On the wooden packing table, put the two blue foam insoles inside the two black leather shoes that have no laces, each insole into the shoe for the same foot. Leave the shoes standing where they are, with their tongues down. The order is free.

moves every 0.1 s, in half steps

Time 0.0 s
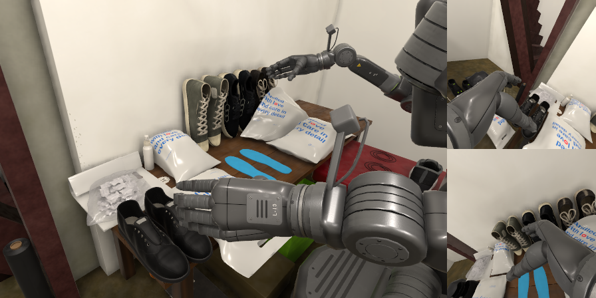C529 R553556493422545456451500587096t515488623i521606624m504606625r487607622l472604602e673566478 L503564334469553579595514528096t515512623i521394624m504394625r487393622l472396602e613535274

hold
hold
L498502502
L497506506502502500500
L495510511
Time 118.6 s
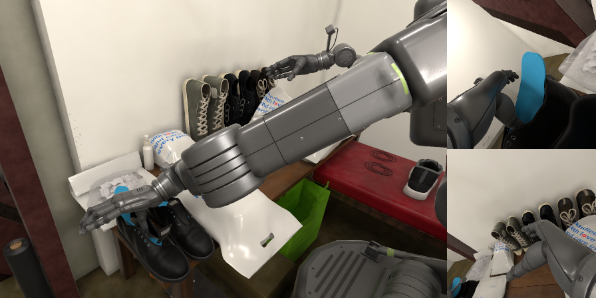C529 R553556493422545456451500587096t515488623i521606624m504606625r487607622l472604602e674566478 L443623366465584458582549529096t514525615i521382617m504382618r487381614l472386595e504551332

L495460505t501500501
L493452509504498503500t501499501
L489448511507500505500
L488444514509500505500
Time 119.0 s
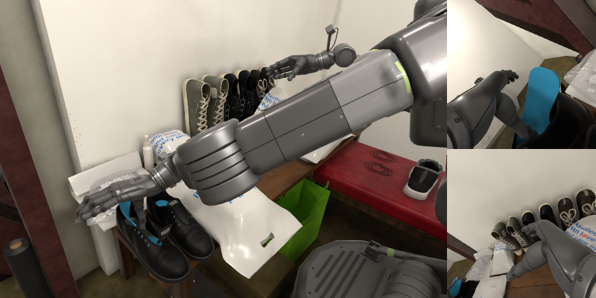C529 R553556493422545456451500587096t515488623i521606624m504606625r487607622l472604602e674566478 L441615368464584461581550531096t515525616i521382617m504382618r487381614l472386595e503547329

L488444514509500505500e489474491
L490452513509500505500e490476497
L491466509506500503500
L495480505
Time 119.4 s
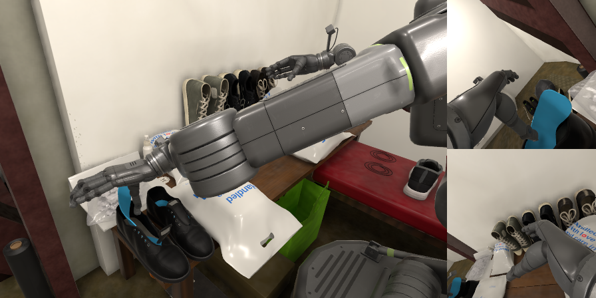C529 R553556493422545456451500587096t515488623i521606624m504606625r487607622l472604602e674566478 L439606370461585465580550534096t515525616i521382617m504382618r487381614l472386595e501543328

hold
L502496500
hold
L502498500
L498500498501500504500
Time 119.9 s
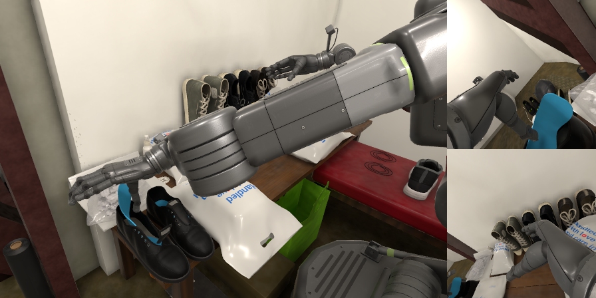C529 R553556493422545456451500587096t515488623i521606624m504606625r487607622l472604602e674566478 L439605371461585466580550534096t515525616i521382617m504382618r487381614l472386595e501543328

L492502497497502510500
L489510495496502515500
L491520495496502515500
L496530497497502510500
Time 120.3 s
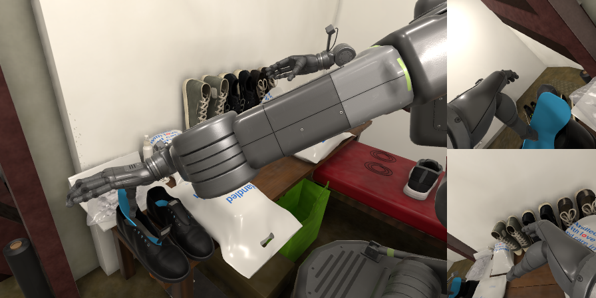C529 R553556493422545456451500587096t515488623i521606624m504606625r487607622l472604602e674566478 L436608370454581464576557532096t515525616i521382617m504382618r487381614l472386595e502545329

L498532498497502508500
L500534500
L502532500
L502530500500500502500
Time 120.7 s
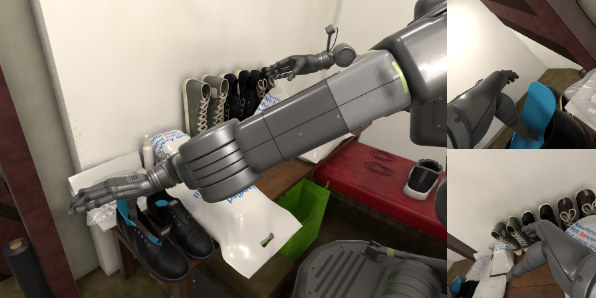C529 R553556493422545456451500587096t515488623i521606624m504606625r487607622l472604602e674566478 L436615370451579464574560531096t515525616i521382617m504382618r487381614l472386595e503549332

L502528500
L502528498t500499500
L502526498
L506520497499500496500
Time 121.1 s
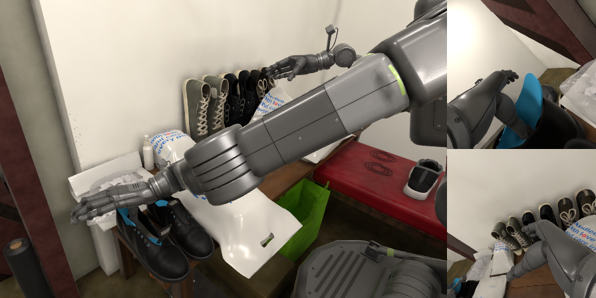C529 R553556493422545456451500587096t515488623i521606624m504606625r487607622l472604602e674566478 L436620370451579464574560531096t515524616i521382617m504382618r487381614l472386595e505552335

L511514494497500492500
L517508492496498488500t499500501
L521506489496498486500
L525506489496498482500e493490491
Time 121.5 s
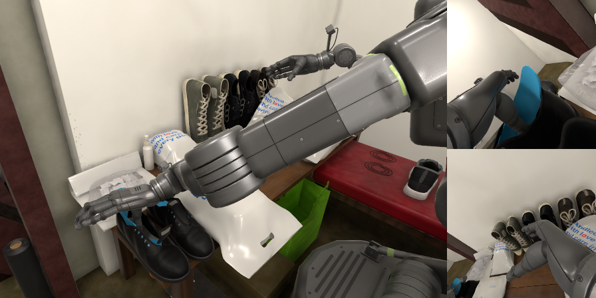C529 R553556493422545456451500587096t515488623i521606624m504606625r487607622l472604602e674566478 L439622368458582462578554531096t516523617i521382617m504382618r487381614l472386595e505552334

L524506487496498482500
L520500487496498486500t498502499
L513488492497498492500
L506476497t499502498
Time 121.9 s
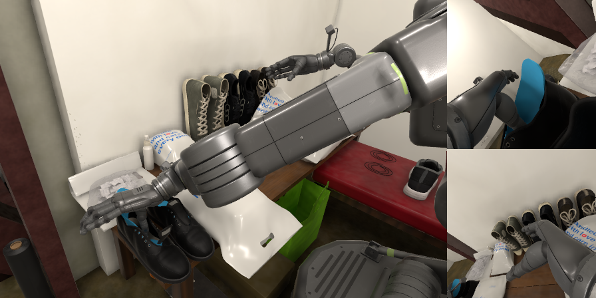C529 R553556493422545456451500587096t515488623i521606624m504606625r487607622l472604602e674566478 L443622367465584459582548530096t514524617i521382617m504382618r487381614l472386595e504550332

L500472502500500500500
L500478502500500502500t501500500
hold
hold
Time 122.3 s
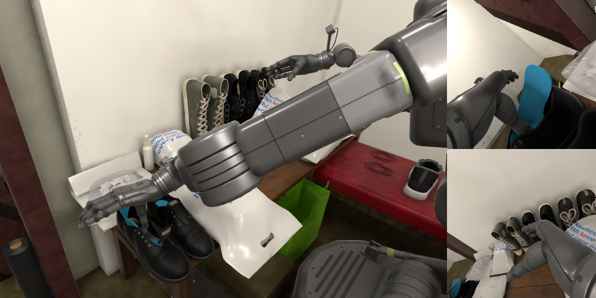C529 R553556493422545456451500587096t515488623i521606624m504606625r487607622l472604602e674566478 L443619367465584459582549531096t515524616i521382617m504382618r487381614l472386595e503549330

hold
L500484500502500502500
L498470502504500501500
L497452506506500503500
L495442509506500503500
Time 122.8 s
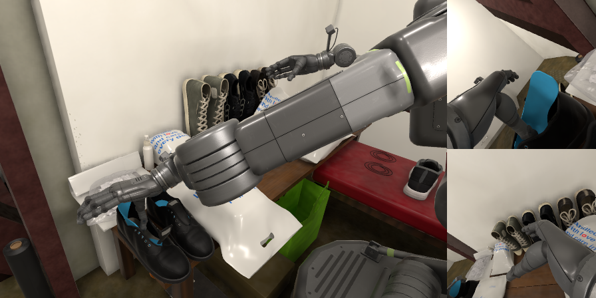C529 R553556493422545456451500587096t515488623i521606624m504606625r487607622l472604602e674566478 L442615368464585461581549532096t515524616i521382617m504382618r487381614l472386595e503547328

L486434518509500505500
L477432527511500507500e488472502
L471432536511500509500
L465434539511500511500
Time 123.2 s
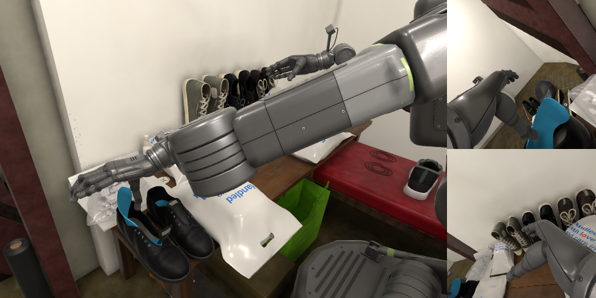C529 R553556493422545456451500587096t515488623i521606624m504606625r487607622l472604602e674566478 L438602372460586467579550535096t515524616i521382617m504382618r487381614l472386595e500542328

L463452537513500510500
L460472534513502510500
L467496525511502511500
L478514513507500507500
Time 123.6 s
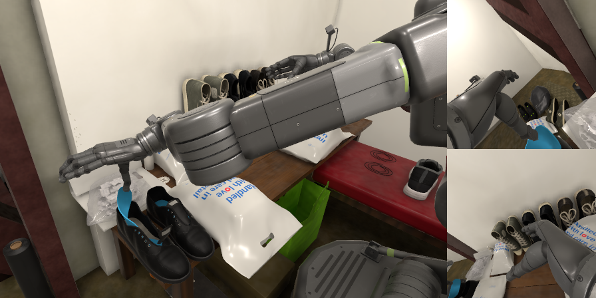C529 R553556493422545456451500587096t515488623i521606624m504606625r487607622l472604602e674566478 L431596379455585474576552538096t515524616i521382617m504382618r487381614l472386595e500541332

L492528501504500503500
L499530496502500502500
L503530492
L505530489500500502500
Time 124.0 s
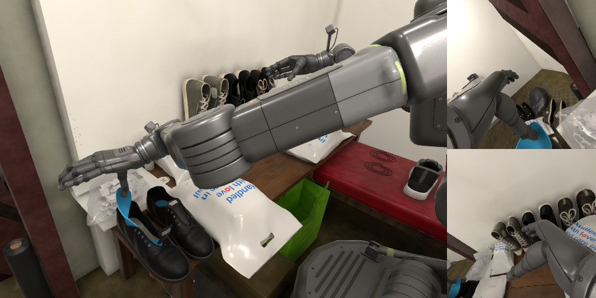C529 R553556493422545456451500587096t515488623i521606624m504606625r487607622l472604602e674566478 L429602379453585475575553540096t515524616i521382617m504382618r487381614l472386595e501544333

L507528489498500502500e503508504
L506526487
L505524489498500502500
L505526489
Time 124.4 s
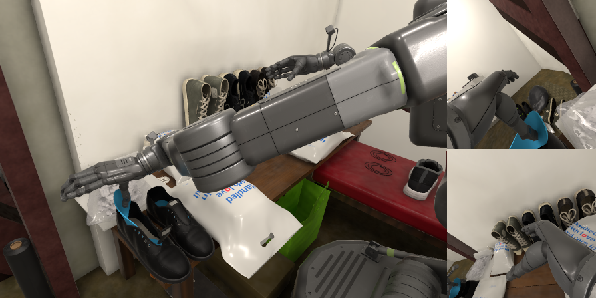C529 R553556493422545456451500587096t515488623i521606624m504606625r487607622l472604602e674566478 L430608377452584475574554539096t515524616i521382617m504382618r487381614l472386595e501546334

L505526491498500502500
L503528490496500503500
L501526492497500504500
L501526494497500504500
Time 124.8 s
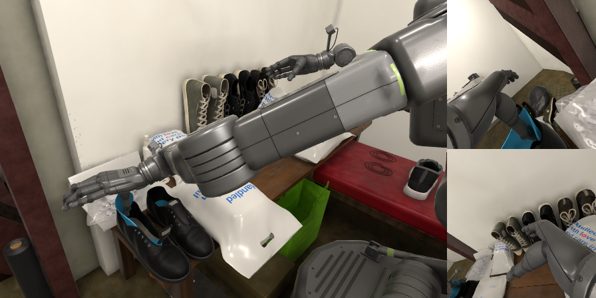C529 R553556493422545456451500587096t515488623i521606624m504606625r487607622l472604602e674566478 L430613375451583473574556538096t515524616i521382617m504382618r487381614l472386595e503549335

L503528496496500503500t500500499
L503526496
L502526498498500500500
L504524497498500498500
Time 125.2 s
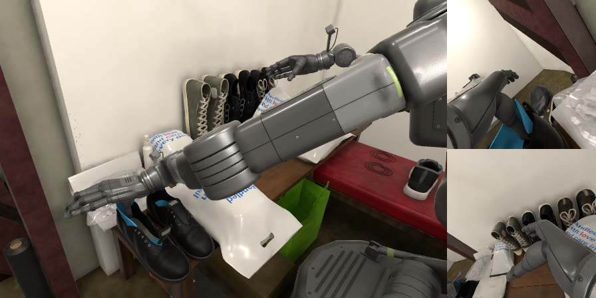C529 R553556493422545456451500587096t515488623i521606624m504606625r487607622l472604602e674566478 L431619375450582472573557537096t515524615i521382617m504382618r487381614l472386595e504552338

L508518497496500497500t500500501
L513512494495500495500
L519506491497500492500
L522502487497500490500
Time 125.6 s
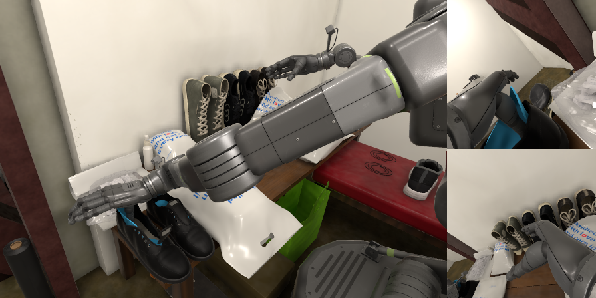C529 R553556493422545456451500587096t515488623i521606624m504606625r487607622l472604602e674566478 L433622374453583470575556536096t515524616i521382617m504382618r487381614l472386595e505553338

L524502487496500488500
L524500487496500486500t500500499e494488485
L522490487496498488500
L519476487495498493500
